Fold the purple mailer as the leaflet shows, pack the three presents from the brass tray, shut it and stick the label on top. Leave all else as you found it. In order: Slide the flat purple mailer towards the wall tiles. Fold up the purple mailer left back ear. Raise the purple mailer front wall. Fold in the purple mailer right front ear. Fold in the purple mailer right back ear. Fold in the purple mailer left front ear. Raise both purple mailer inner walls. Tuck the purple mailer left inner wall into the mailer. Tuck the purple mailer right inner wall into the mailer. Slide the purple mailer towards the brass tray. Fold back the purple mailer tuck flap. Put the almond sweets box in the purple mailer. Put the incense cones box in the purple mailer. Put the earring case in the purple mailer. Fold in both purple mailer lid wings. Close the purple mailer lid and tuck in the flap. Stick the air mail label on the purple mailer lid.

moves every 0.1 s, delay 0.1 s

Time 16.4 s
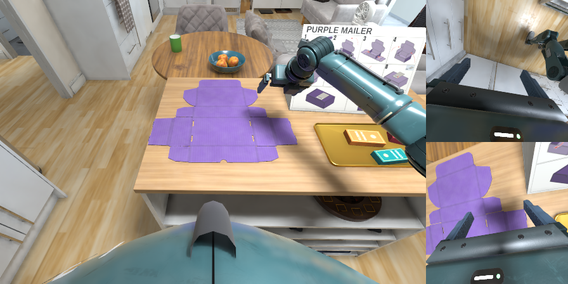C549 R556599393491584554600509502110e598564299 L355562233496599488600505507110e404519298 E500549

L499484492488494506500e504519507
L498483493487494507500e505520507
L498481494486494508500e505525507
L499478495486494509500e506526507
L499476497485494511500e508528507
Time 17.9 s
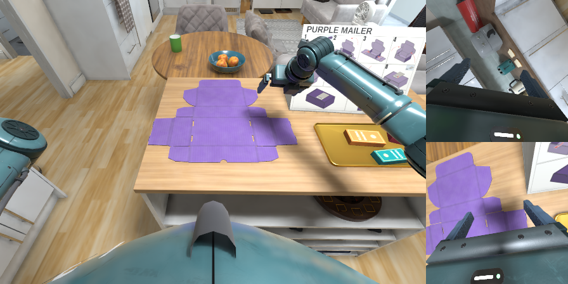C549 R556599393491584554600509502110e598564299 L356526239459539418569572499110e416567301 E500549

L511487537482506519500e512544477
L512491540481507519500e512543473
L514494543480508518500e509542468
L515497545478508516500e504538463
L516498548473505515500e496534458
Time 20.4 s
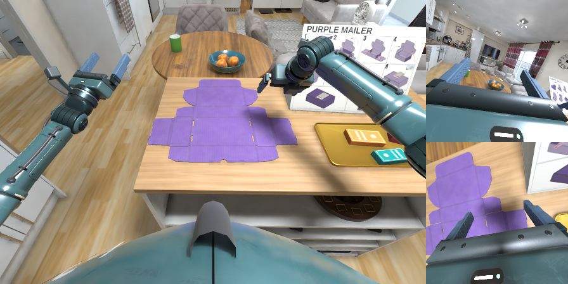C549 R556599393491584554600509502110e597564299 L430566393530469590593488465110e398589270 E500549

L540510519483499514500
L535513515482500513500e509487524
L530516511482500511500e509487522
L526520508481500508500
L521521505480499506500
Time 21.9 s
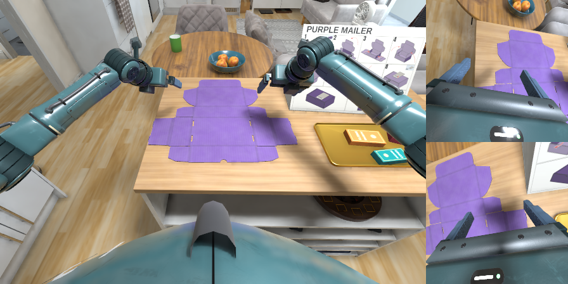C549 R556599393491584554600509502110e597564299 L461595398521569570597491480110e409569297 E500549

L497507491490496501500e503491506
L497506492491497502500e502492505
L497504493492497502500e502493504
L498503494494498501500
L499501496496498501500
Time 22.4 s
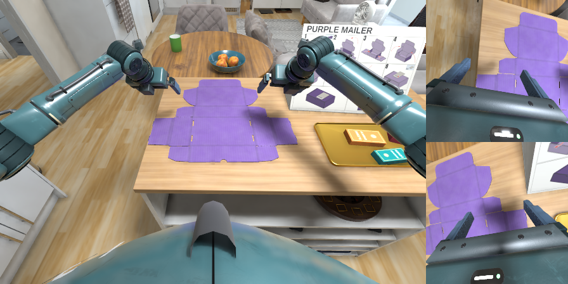C549 R556599393491584554600509502110e598564299 L460598394515581557599491487110e411564299 E500549

L499501498
hold
hold
hold
R503506505500500500460 L500507504500500500460
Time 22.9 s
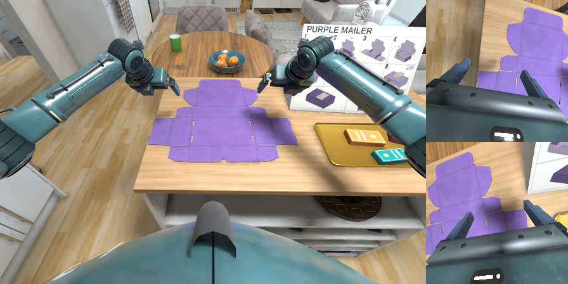C549 R556599393491584554600509502110e598564299 L459599393513583554599491489110e411564300 E500549

R506513510500500500460 L500513509500500500460
R507517512500500500460 L500517512499500500460
R508516511500500500460 L499516512500500500460
R507516510500500500460 L500516510500500500460
R506517509500500500460 L500517508500500500460
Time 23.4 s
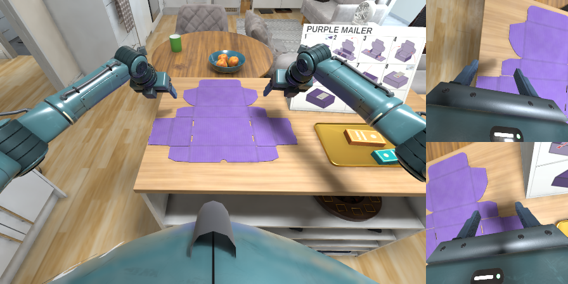C549 R559606398491584554600509502073e595565300 L459606398513583554599491489074e415565302 E500549

R504519507500500500460 L500518506500500500460
R503519505500500500460 L499519504500500500460
R502520503500500499460 L500519502500500500460
R501519501500500499460 L500518500500500500460
R500512500 L500512500501500500466
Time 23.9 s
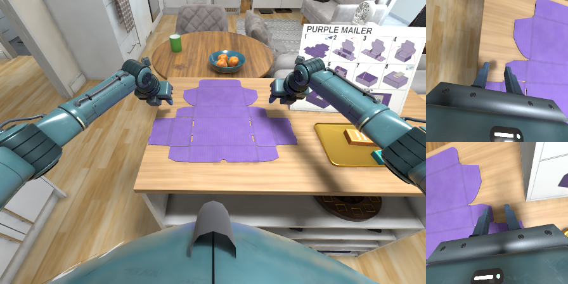C549 R561616401492584553600509502028e591568301 L459616400513583553599491489029e420568302 E500549

R500504500
hold
hold
R500502500 L501501499
R502514500500501500500 L503510497499501500500
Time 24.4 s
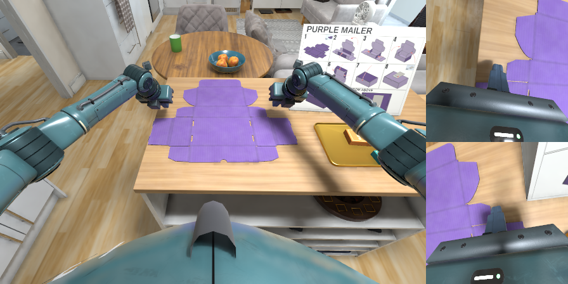C549 R561618401492584553600509502000e590569301 L459618400513583554599491489000e420570302 E500549

R503526500 L505519495498501500500
R502525501 L504520497
R501517501 L501515499
R500509500 L499510499
R500508499 L500506500
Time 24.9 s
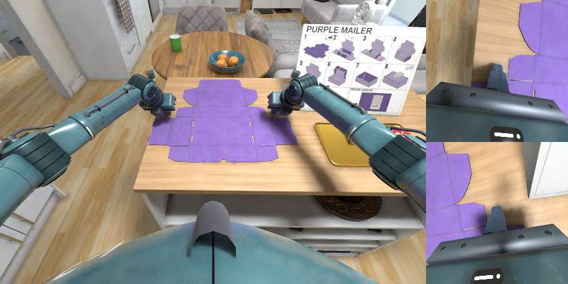C549 R562627402492584554600509502000e587572301 L461625399514584553599491489000e422572301 E500549

hold
hold
R495507487493499500500 L506505489494502501500
R490506475488498501500 L511504478489503501500
R488506466484498500500 L509504469486502501500
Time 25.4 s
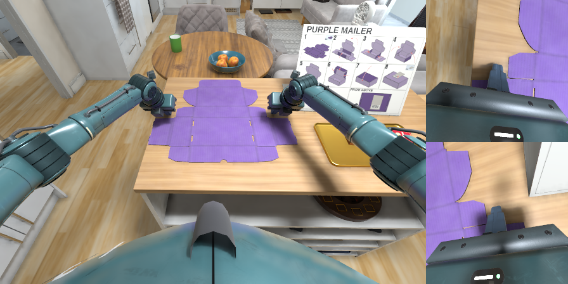C549 R561627399492586550600508502000e588572300 L461625397514586550599491488000e422572301 E500549

R491506463483498499500 L502504465484501502500
R494506464483498499500 L496504466484500503500
R495506465483498498500 L494504467484500504500
R495506464484499497500 L494504467484500504500
R494505463485499497500 L494503466485499504500
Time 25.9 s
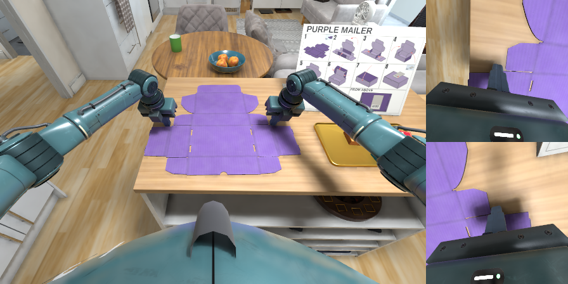C549 R557627383493596526600507503000e590572300 L462626381510596526599492488000e419572300 E500549

R495505464489499499500e511502493 L495503467489499503500e487500495
R495504466e518504487 L495502468
R496504466498499501500 L495502469497500500500
R495504468498498501500 L496502471
R497504478 L497502482
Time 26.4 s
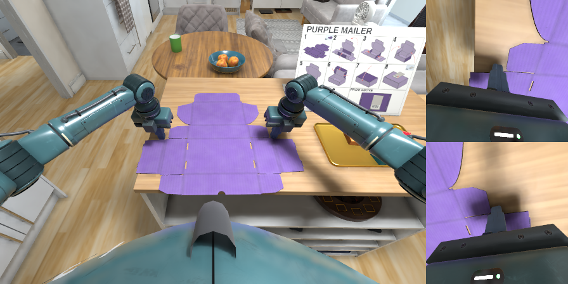C549 R555628367494599516600506504000e597573295 L459626365507599514599494490000e412572296 E500549

L499502492
hold
hold
R497504485 L498502487
R495504472499499500500 L496502475499500499500
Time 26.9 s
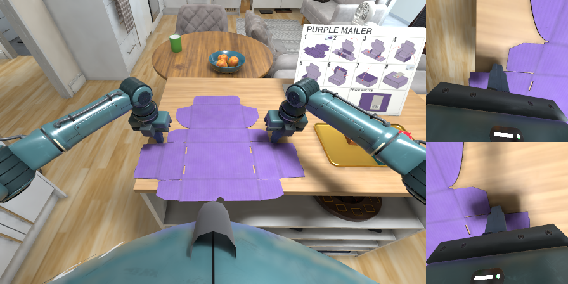C549 R555628363493599515600506505000e600574293 L459626361508599514599494490000e409573294 E500549

R495504465498498500500 L495502469
R495504465 L495502469
R495504466498499500500 L496502469499499500500
R495504468499498500500 L496502471
R497504477 L497502481
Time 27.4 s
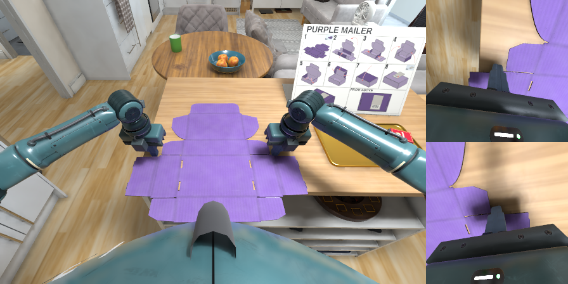C549 R552628348493599515600506507000e607576286 L456626346508599514599493490000e399575286 E500549

L498502492
hold
L500502499
R500504497 L499502500
R505503503498502500500 L498501503
R509500509498503500500 L496498507499499500500
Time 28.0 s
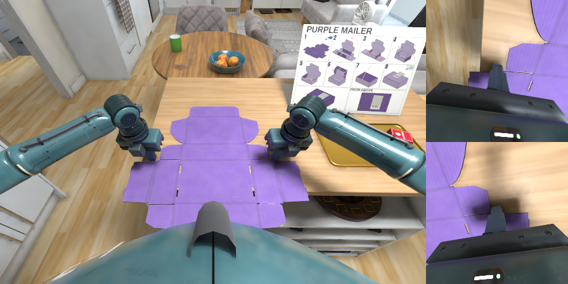C549 R552628345493599515599506508000e609576283 L456626343508599514599493491000e397575283 E500549

R512488514 L494487511500498500500
R506476510500501500540 L496475514501497498500
R491471496503500500500 L499476518502494489500
R476476481505499500500e502495502 L502485523503491479500
R463486471508497499500 L503494526504490474500
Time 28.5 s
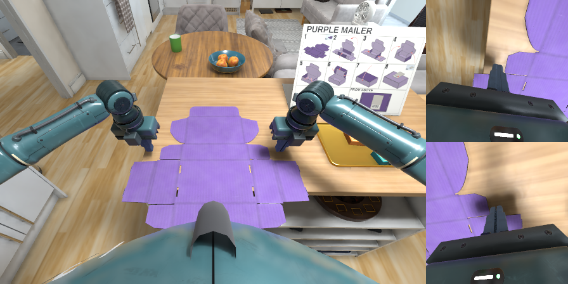C549 R553620348493599515600506506007e609574285 L454619349514598515599487495000e396573285 E500549

R458495466509497499500 L502497528504490473500
R455500464509496499500 L502499528504489473500
R455501464509496500500 L501500528505489473500
R455501464509496500500 L500500527505489473500
R455500464509497499500 L500499528505489473500
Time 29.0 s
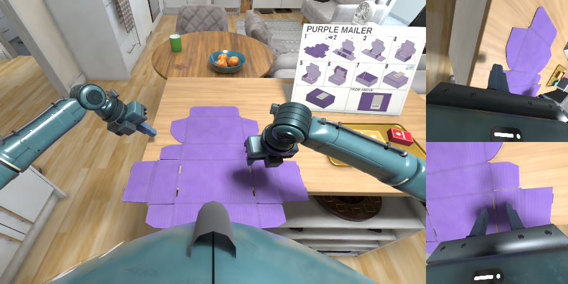C549 R532616330493595530599504512040e604578286 L455617363554580527581442510000e395578279 E500549

R455500464509496499500 L500499528504489473500
R456503465508496499500 L499499528504489473500
R464515471507497500500e468517502 L498498528505489473500
R473525479505498500500e478515497 L498498526505490475500
R486520489 L499500516503494484500
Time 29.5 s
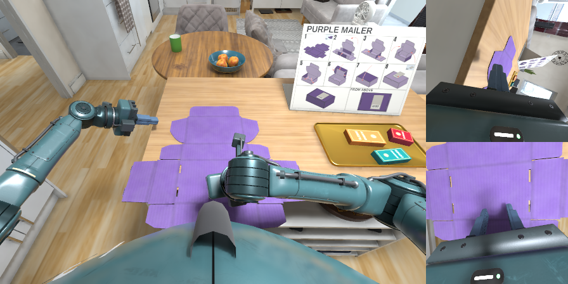C549 R510618312492589544598500519040e587588290 L454616378578543545540410517000e404588278 E500549

R495508496 L500500506501497494500
R499501499
hold
B499500500
B490500499
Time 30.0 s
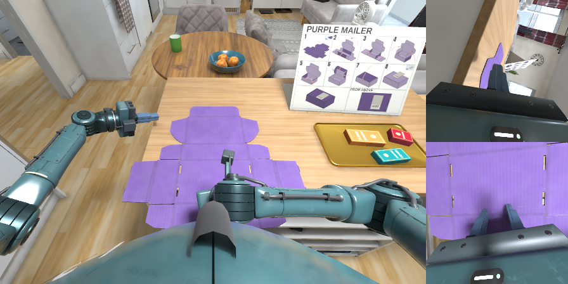C549 R506624309491588546598499520040e584591289 L454615382580530551526405516000e409591279 E500549

B477499498
B465499497
B465499497
B475499497
hold
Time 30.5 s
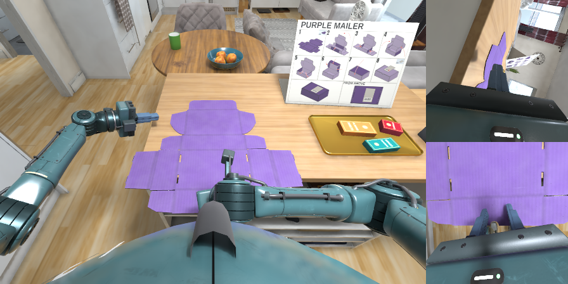C549 R506623309491588546598500520040e584591289 L454615382580530551526405516000e408591280 E500549

hold
hold
hold
hold
hold
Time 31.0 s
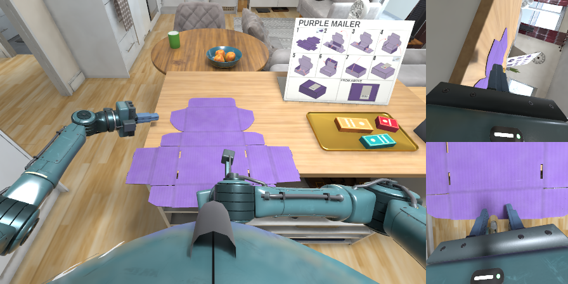C549 R506623309491588546598500520040e584591289 L454615382580531551526405516000e409591279 E500549

hold
R499505517 L502501501
R499510531 L504502502
R500511526 L505504503
R500509509 L505504503
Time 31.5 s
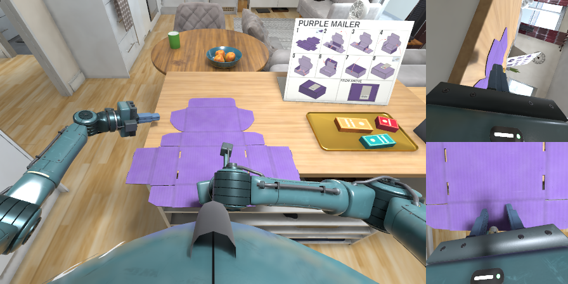C549 R506626317491588546598499519040e584590289 L455616383580531551526405516000e409591279 E500549

R500507500500500501500 L505503503
R500507499 L507502504
R500507500 L517502507
R500507500 L528501510
L535500511
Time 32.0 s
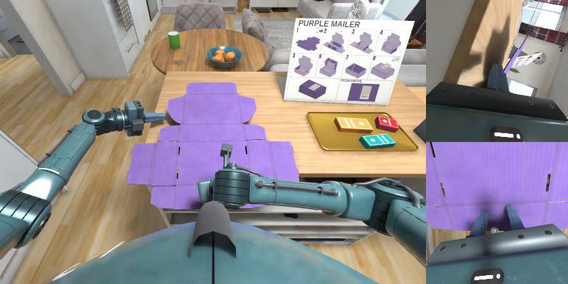C549 R506630318491588546598500520040e585590288 L461617385580531551526405516000e413591282 E500549

L535500511
L534501511
L531501511
R500496500 L520500507
R499489501501500500530 L507500502
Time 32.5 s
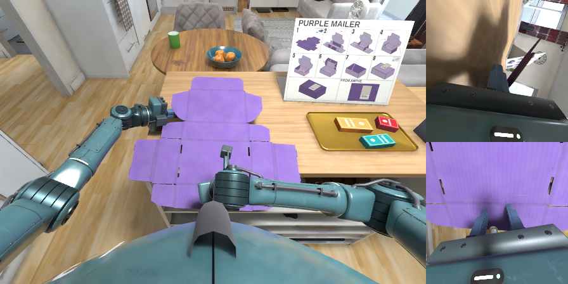C549 R506630318491588546598500520040e585591288 L478618391581530551526405516000e423590289 E500549

R497471507505498501500e499490510
R493459515510497502500e499485515
R487469532514496503500e496486514 L500500500
R480489546516496504500e493492510
R481509547515496504500
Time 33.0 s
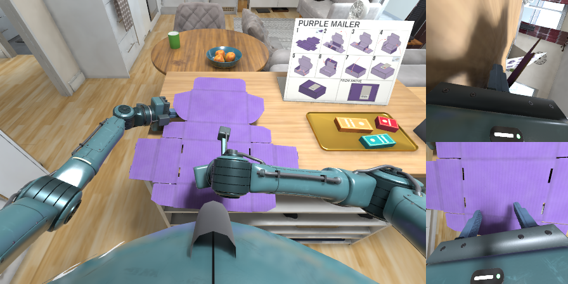C549 R501617328485580558597500524070e584586293 L478618391580531551526405516000e425590289 E500549

R484520537513496503500
R491522520508497502500
R497516507
R499512501
R500514500
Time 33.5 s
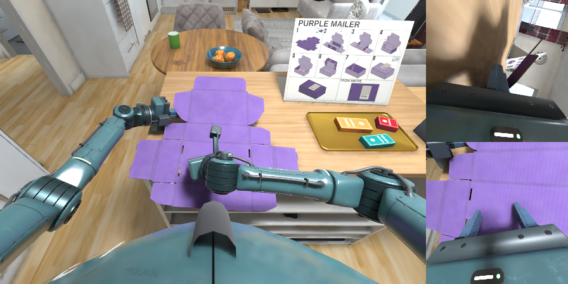C549 R496623341480569570596500528070e581587293 L478618391580531551526405516000e425590289 E500549

hold
R500510499
hold
hold
hold
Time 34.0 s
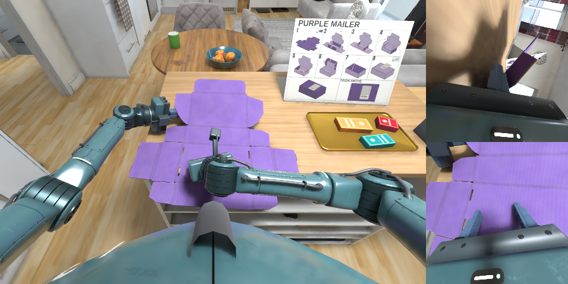C549 R496625341480568570596499528070e581588292 L479618391580530551526405516000e425590289 E500549

hold
hold
R500509499
R500510499
R500510499
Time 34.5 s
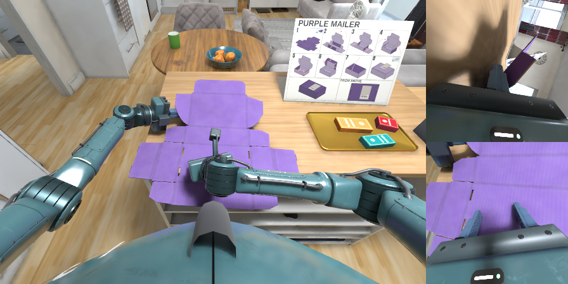C549 R496625341480568570596499528070e581588292 L479618391580530551526405516000e425590289 E500549

R500511499
hold
hold
hold
L511487499500509500500
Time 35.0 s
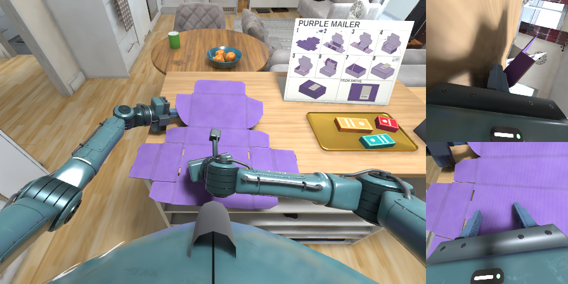C549 R496625341479568571596499529070e581588292 L479618391580530551526405516000e425590289 E500549

R501511498 L520474496500517500500
L518463487500518500500
L508461476499516500500
R501512498 L501463467499515500500e476495495
L500468462499515500500e475497492
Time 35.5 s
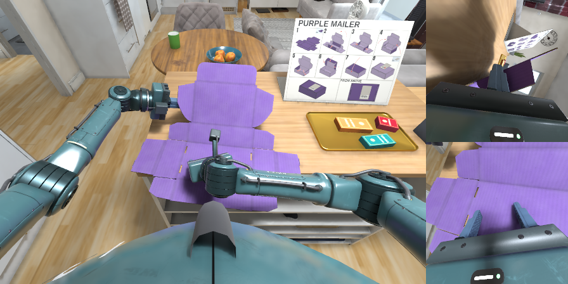C549 R496625341479567571596499529070e581588292 L484602384591531529530405509000e424584294 E500549

L500475457499515499500e477502488
L500480453499516499500e480505485
L499487450500515499500e480506483
R502512499 L499494450500514499500
L498504450499510500500
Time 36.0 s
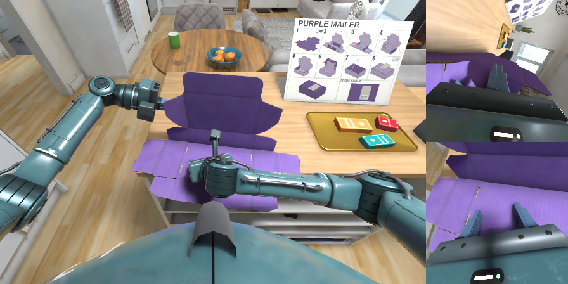C549 R495626341479568571596500529070e581589292 L483592360595531505531405501000e412585287 E500549

R502512498 L498510452
L498516455
L500519459
L501514474
L502504494
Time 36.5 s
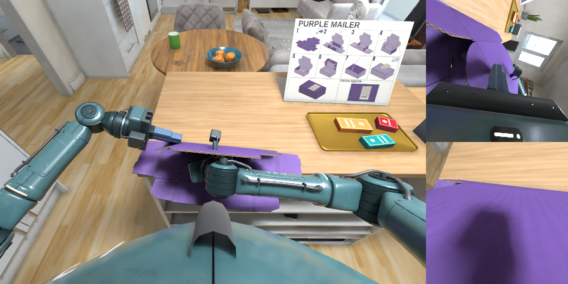C549 R495626341479567571596500529070e581589292 L481598338595531500531405499000e401592270 E500549

L503494517
L504485539
R502513499 L504484554500499500500
R502513499 L504490557500496500500
L503502557500490500500
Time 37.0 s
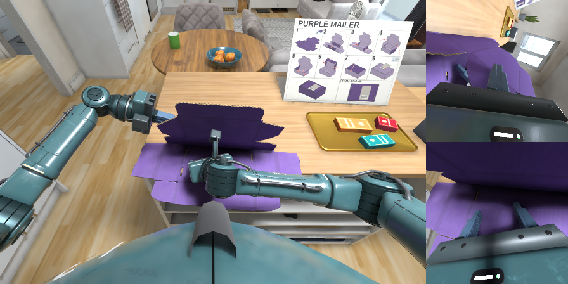C549 R495626341479567571596500529070e581589292 L482593352595531499531405499000e406589280 E500549

L502513556500485501500
L499526550500484502500
L494536543500487503500
L483544528499494508500
L473547513498500512500
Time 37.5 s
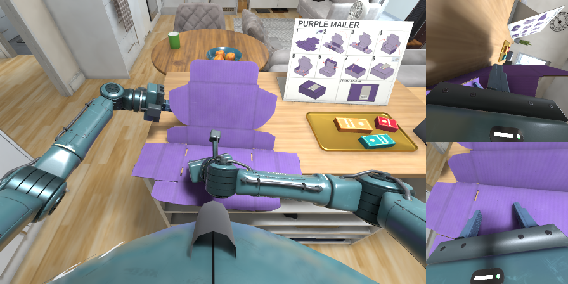C549 R495626341479567571596500529070e581589292 L482603377592533518533406507000e419585292 E500549

L468546496498503512500
L471541481498503510500e483505489
L477522471499502506500
L485502467499501503500
L496487467499499505500
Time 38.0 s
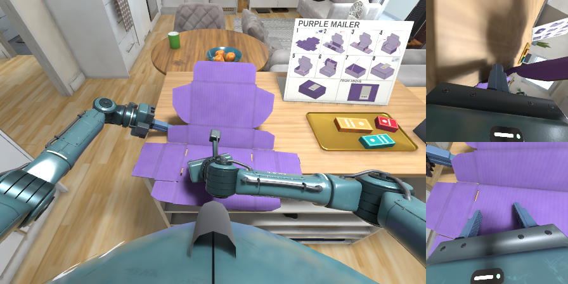C549 R495626341479567571596500529070e581589292 L469620369586548514548412507000e414585289 E500549

L506482469498498509500
L518484471498498511500
L526491475498498512500
L533499482498498511500
L537506491498499508500
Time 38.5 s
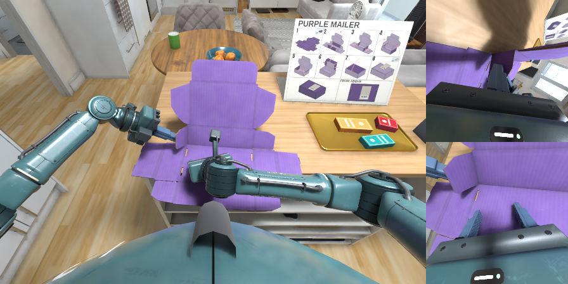C549 R495626341479567571596500529070e581589292 L476614354575564516563423512000e401586278 E500549

L538512502498500505500
L534516509499500502500
L521512508
hold
hold
